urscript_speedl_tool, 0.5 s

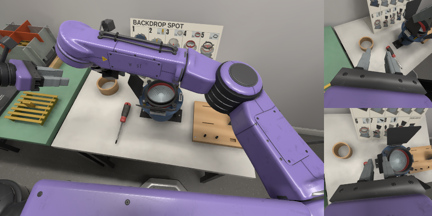R -120 384 379, 27 84 47, 96 -23 -13, 28. L -349 398 364, 57 64 51, 66 0 -75, 42. Base. Head 4 59. Camera 1411, 0 86 52, 100 0 0

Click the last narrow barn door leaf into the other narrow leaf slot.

speedl(in_tool([0.000, 0.189, 0.018, 0.56, 0.04, -0.38]), a=5) # right
rq_move(190) # right
speedl(in_tool([0.000, 0.000, 0.000, 0.00, 0.00, 0.00]), a=5) # left
rq_move(142) # left
set_base([0.000, 0.000, 0.000])
set_head([0.00, 0.00])
